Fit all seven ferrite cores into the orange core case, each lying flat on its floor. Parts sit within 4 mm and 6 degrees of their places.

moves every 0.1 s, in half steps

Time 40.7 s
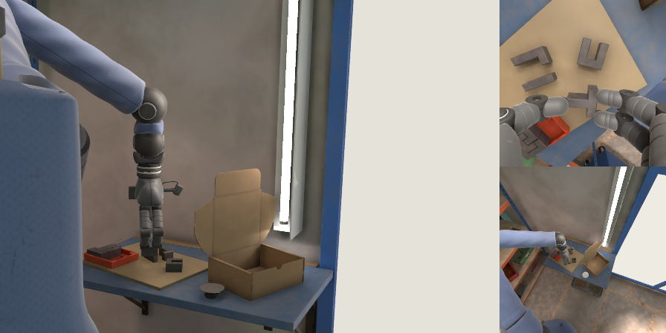C509 R437605590500600500533500406033t500471659i515526660m485526660e354460548

R473496522500418500500e478528504
R471498523501416502500e478530504
R471496523501416502500e478528502
R471496523501416502500e476528503
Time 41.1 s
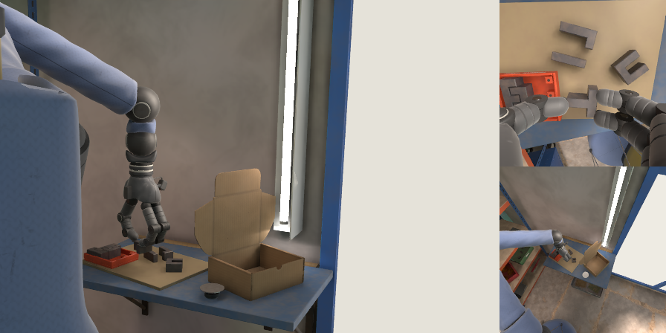C509 R431605596500600499581500441033t500471659i515526660m485526660e349465548

R473496522502418499500e480528503
R473496522502418499500e480528501
R473496522500418500500e482528503
R471496523501416502500e483530505
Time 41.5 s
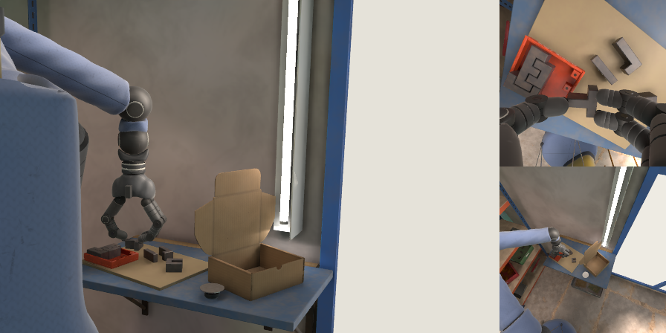C509 R425605601500600499600500496033t500471659i515526660m485526660e343470547

R471496523501416502500e482528503
R473496522500416500500e484530502
R472496520502418499500e486528502
R471494523502418501500e484530502
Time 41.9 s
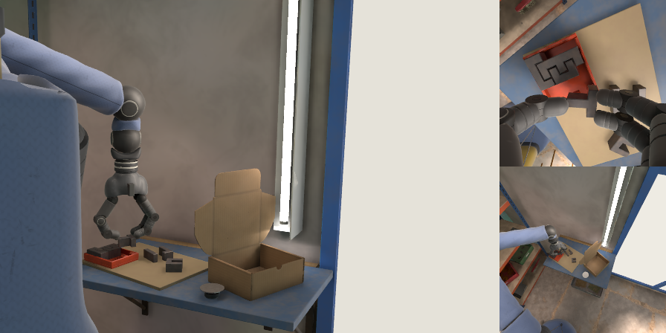C509 R419605606500600500584500554033t500471659i515526660m485526660e339475546

R474496520501426502500e489526505
R481496515500440500500e493524506
R488500510500460500500e495518505
R494508502500482500500
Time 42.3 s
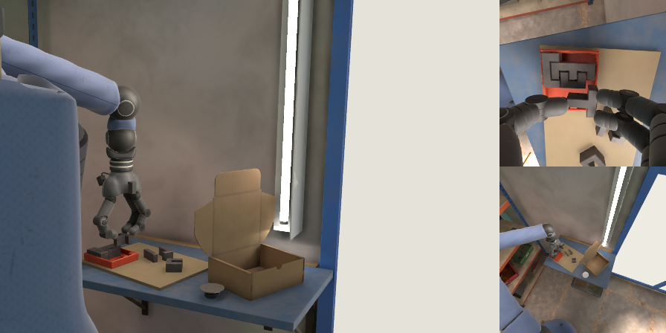C509 R416606609500600499558501581033t500471659i515526660m485526660e336479546

R498510499
hold
R499496498502500499500
hold
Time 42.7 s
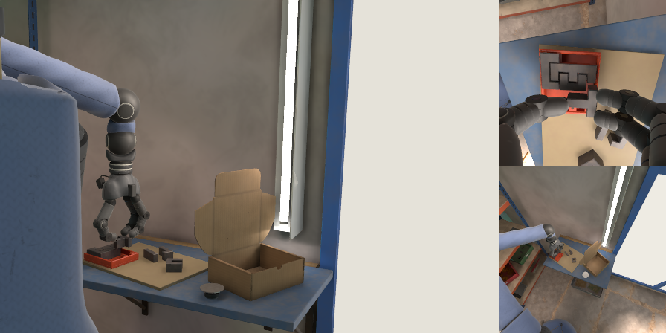C509 R416607609499600500558501582033t500471659i515526660m485526660e336481547

hold
R499498496
R499502496499500498500
R499502496
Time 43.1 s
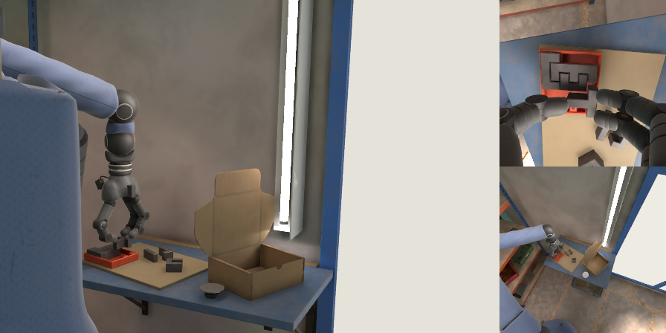C509 R415608609500600500557500582033t500471659i515526660m485526660e335481546

R499502496
R499504498
R499506498
hold
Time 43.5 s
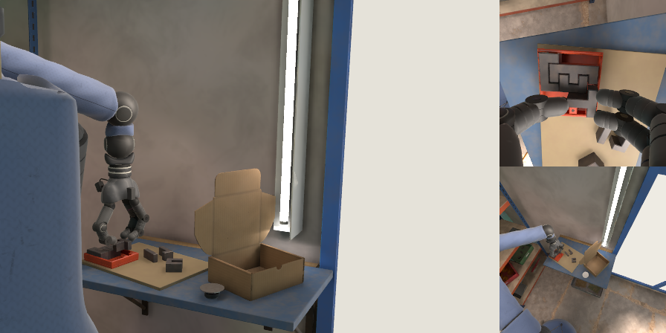C509 R415610609500600499557500582033t500471659i515526660m485526660e335483547

hold
hold
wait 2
R499506498
R499516498
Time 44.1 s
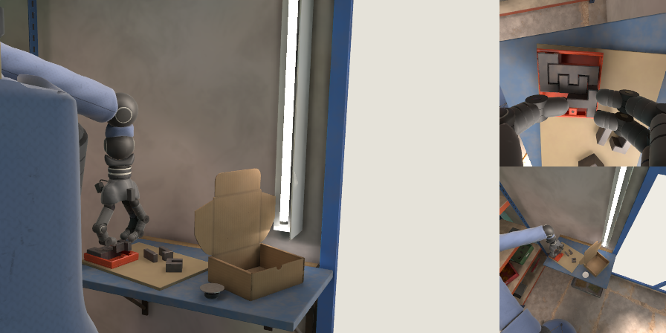C509 R415610609500600500557500582033t500471659i515526660m485526660e335483547

R499518498
R501512498
R501504496
Ri500492496m500494498
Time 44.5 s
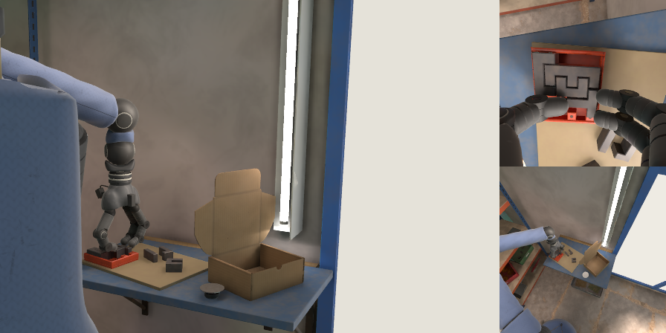C509 R415614609500600499558500582033t500471659i515526660m485526660e335486548

hold
hold
Rt500507497i500494498m500495499
R499496498t500502499i500498499m500498499
Rt500499500i500501500m500501500
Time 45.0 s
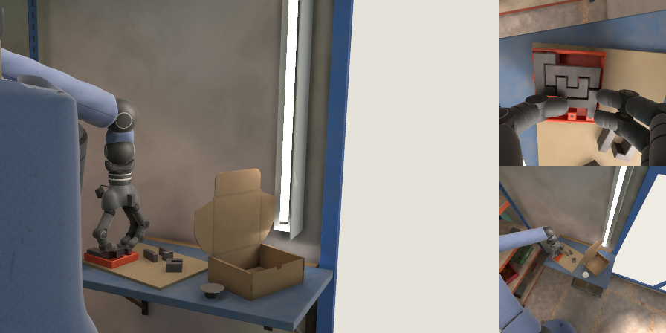C509 R415614609500600499558500582033t500471659i515526660m485525661e335486548

Rt500498500i500502500m500502500
Rt500496500i500504500m500504500
Rt500496500i500506500m500506500
hold
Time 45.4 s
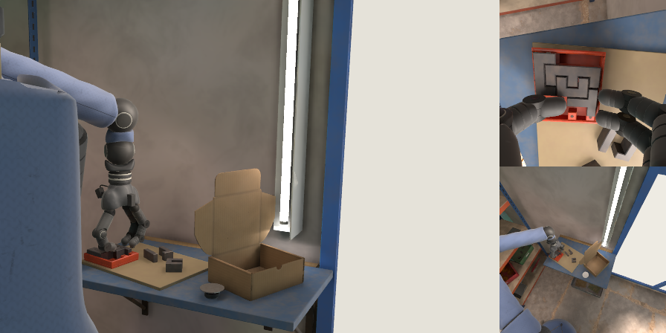C509 R415614609500600500558500582040t500467659i515529660m485529661e335486548

hold
hold
hold
R499494498
R504480499500502500500
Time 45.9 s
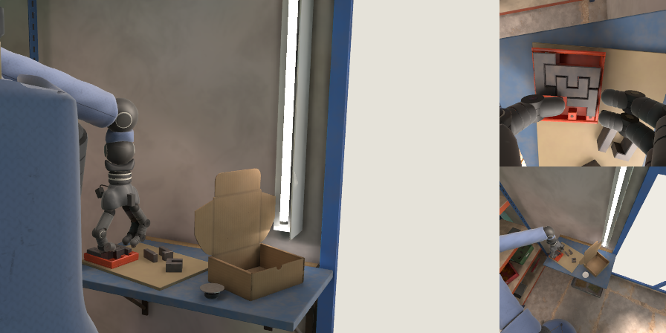C509 R415614609500600499558500582043t500466659i515532660m485532661e335486548

R514466498500506500500
R546462500500520500500t500501500e539474520
R575470502500532500500e563474539
R586482505501536502500e571482547
